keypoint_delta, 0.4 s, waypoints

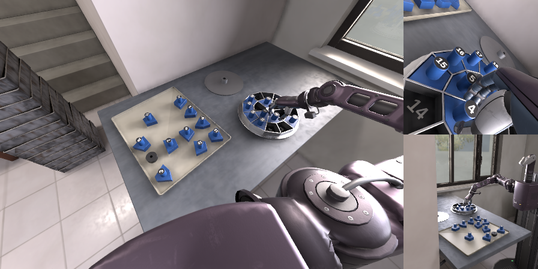R 324 454 388, -1 100 0, -69 -1 72, 30, tips 12 18 105, 20 61 105, 5 61 105, -8 34 54, -18 33 49. Base. Head -20 57. Camera 511, 0 84 54, 100 0 0

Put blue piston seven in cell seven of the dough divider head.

R499488499503499497497499504t500500500i500500500m500500500r500500501l501500501 B500500500
